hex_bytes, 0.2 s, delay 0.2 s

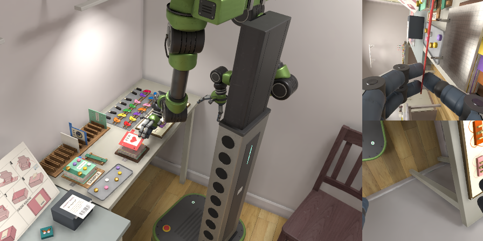R 242 1050 1548, -32 91 25, -71 -41 57, 126, tips 0 -75 146, 12 74 147, -12 74 147. L -109 1089 1328, -43 20 -88, 8 98 18, 0, tips 0 8 145, 12 -6 147, -12 -6 146. Base. Camera 1179, 5 59 81, 100 -8 0

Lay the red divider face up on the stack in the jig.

8008008008008008000008008008008008008008008008007F58508167AF8157FFFFF800800800800800800800800800800800800
